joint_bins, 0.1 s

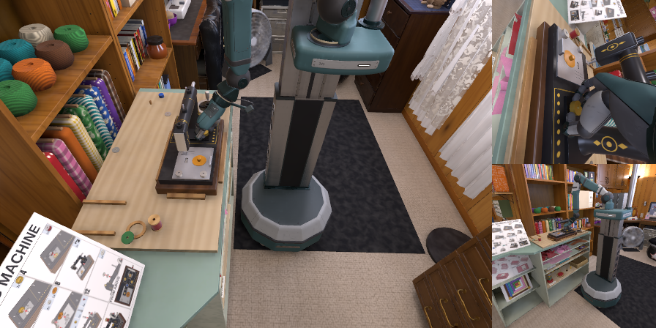R joints 64 52 129 -42 -31, 249 -404 951, -21 -26 -94, 76 -64 0, 14, tips 16 25 106, 21 62 107, 6 45 69. Torso joints 837. Base. Camera 955 -256 1606, -66 0 -75, -2 100 2

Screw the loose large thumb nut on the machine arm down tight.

128 128 128 128 128 33 127 129 128 130 127 128 128 128 128 128 128 128 128
